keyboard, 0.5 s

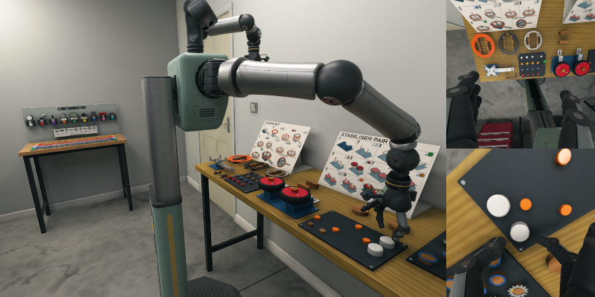R 498 440 660, 0 100 5, 1 -5 100, 48, tips 0 -33 145, 23 103 129, 0 32 146, -23 102 129. L 167 -34 1352, 0 100 0, 36 0 -93, 126, tips 0 76 145, 23 -74 147, 0 -74 147, -23 -74 147. Base. Camera 495, -1 24 97, 100 3 0

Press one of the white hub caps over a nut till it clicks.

R> d2 f2 s2
